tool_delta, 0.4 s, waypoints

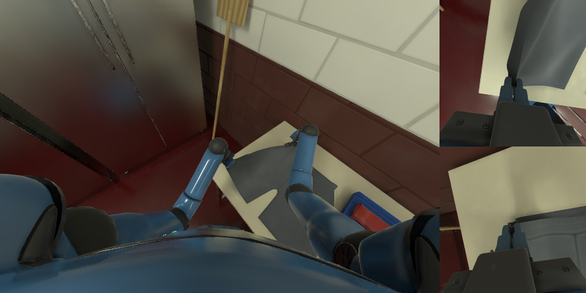R 463 733 523, 20 91 36, 59 18 -79, 9. L 47 697 355, 23 96 13, 61 -4 -79, 7. Base. Camera 1647, 0 83 56, 100 0 0

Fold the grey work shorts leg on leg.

R514527464511503505498 L513544445497519499500 B500500500
